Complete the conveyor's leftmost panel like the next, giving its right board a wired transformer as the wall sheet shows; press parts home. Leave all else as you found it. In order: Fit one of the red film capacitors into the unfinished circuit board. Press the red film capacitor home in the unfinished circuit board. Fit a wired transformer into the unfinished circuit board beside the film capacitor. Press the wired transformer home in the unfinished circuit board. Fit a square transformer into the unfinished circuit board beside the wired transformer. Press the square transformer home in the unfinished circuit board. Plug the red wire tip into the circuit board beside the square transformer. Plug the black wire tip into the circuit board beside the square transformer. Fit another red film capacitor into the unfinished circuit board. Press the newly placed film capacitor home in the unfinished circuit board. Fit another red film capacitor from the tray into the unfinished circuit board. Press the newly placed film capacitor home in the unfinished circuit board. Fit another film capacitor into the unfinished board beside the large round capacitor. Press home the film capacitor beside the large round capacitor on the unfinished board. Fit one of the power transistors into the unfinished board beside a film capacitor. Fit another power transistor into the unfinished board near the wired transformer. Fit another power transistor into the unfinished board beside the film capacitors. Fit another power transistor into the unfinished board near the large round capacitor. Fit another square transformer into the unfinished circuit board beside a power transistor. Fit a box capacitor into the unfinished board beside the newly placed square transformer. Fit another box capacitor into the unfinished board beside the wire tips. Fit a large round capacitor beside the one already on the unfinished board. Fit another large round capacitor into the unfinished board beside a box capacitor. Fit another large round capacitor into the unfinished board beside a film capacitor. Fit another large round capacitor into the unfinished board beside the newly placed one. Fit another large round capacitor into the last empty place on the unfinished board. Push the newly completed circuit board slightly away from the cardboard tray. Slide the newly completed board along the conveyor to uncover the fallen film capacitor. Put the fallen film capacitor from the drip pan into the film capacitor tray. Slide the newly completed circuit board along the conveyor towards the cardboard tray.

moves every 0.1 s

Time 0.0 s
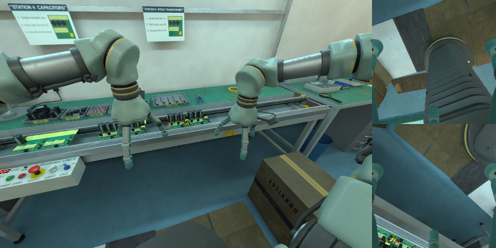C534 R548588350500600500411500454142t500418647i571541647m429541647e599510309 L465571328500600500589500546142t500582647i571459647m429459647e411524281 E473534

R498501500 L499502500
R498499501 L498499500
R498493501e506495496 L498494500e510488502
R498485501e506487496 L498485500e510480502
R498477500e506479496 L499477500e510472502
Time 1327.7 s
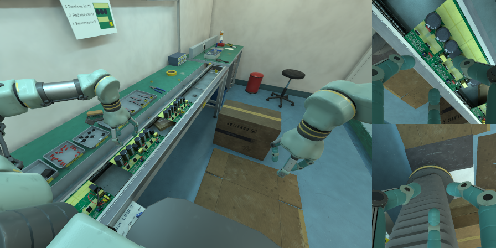C541 R581599313500600500536500407042t500471646i525514647m475515647e623516270 L436610354500600500416500554060t500538646i533481647m467481647e385546317 E522542

L464503477500483501500
L452504468500477500500
L451504467500476500500
L452505467499476500500
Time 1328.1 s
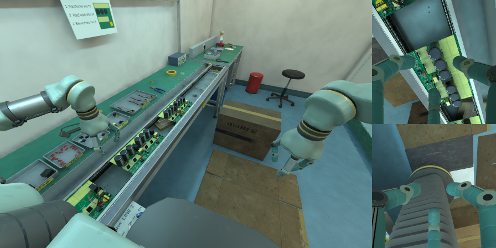C541 R581599313500600501536500407042t500471646i525514647m475515647e624516270 L418611342500600501404500528060t500538646i533481647m467481647e375557300 E522542

L452505467499476500500
L452504467499476500500
L450504467500476501500e485525414
L449504466500476501500e489511412
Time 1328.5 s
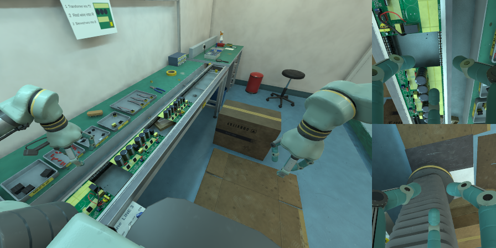C541 R581599313500600500536500407042t500471646i525514647m475515647e623516270 L399612329501600501400501497060t500538646i533481647m467481647e368569279 E522542

L449504466499476501500e493506413
L449503466499476501500e498502417
L450504467499476501500e502500420
L450504467500476501500e506500423
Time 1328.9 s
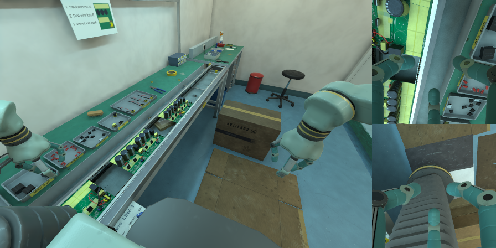C541 R581600313500600501536500407042t500471646i525514647m475515647e624516270 L380613316499600501406500467060t500538646i533481647m467481647e367570259 E522542

L450504467500476501500
L450505467500476500500
L450505466500476500500
L450505466500476500500
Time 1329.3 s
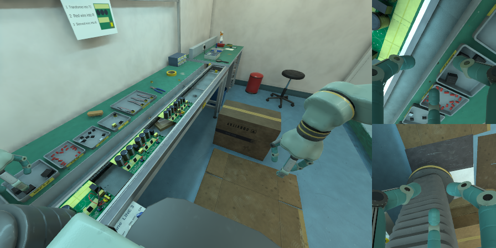C541 R581600313500600501536500407042t500471646i525514647m475515647e624516271 L361614302499600501421500439060t500538646i533481647m467481647e368569243 E522542

L449504467500476501500
L449504467500476501500e513493454
L449504467500475501500e512495461
L450504466500476501500
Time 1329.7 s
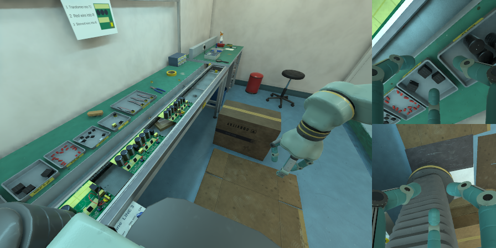C541 R581600313500600501536500407042t500471646i525514647m475515647e624516271 L341615290499600501444500417060t500538646i533481647m467481647e371567233 E522542

L450503466501476500500
L450503466501476500500
L451504467500476500500
L459503473500480501500
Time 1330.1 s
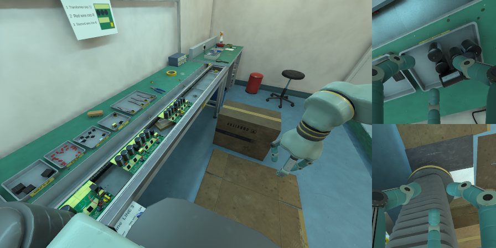C540 R581600313500600501536500407042t500471646i525514647m475515647e624516271 L322616277499600501471501404060t500538646i533481647m467481647e372566231 E522542

L470502480500485501500
L484501490500492501500
L495501497
L501501501
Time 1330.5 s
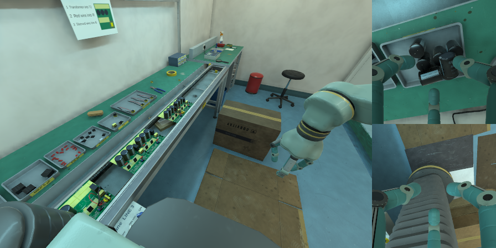C541 R581600313500600501536500407042t500471646i525514647m475515647e624516271 L316616272498600502481501402060t500538646i533481647m467481647e371566232 E522542

Le504505490
hold
hold
hold
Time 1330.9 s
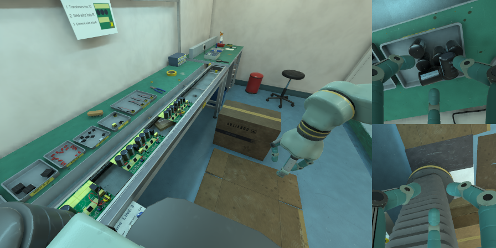C541 R581599313500600500536500407042t500471646i525514647m475515647e624516271 L316616272498600501481501402060t500538646i533481647m467481647e371566232 E522542

L506506507499508502500t500496500i496502500m504502500
L511511511498517504500t500490500i495503500m505503500e506500483
L514515514497523506500e507501481
L514515514496524506500t500496500i495503500m505503500
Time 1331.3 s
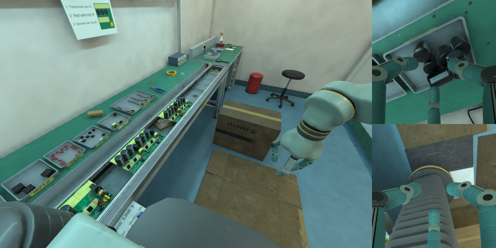C541 R581599313500600500536500407042t500471646i525514647m475515647e624516271 L319620276493600500461497408047t500529646i529483647m472484647e372566230 E522542

L514515515496524505500t500498500i495503500m505502500
L513515514496522505500t500492498i489507496m512507496
R501501503 L510511510497515503500t500499500i498501500m502501500
Lt500492498i489506496m511507496
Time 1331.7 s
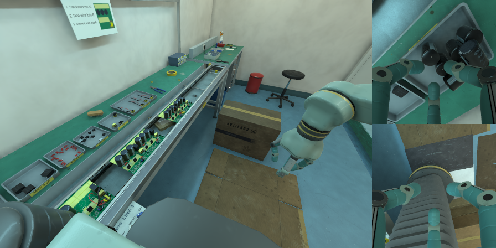C541 R581600313500600500536500407042t500471646i525514647m475515647e624516271 L323624279487599498440490420033t500525646i521488645m479488645e372568230 E522542

Lt500503502i503498502m496498502
Lt500503501
L501500501
hold
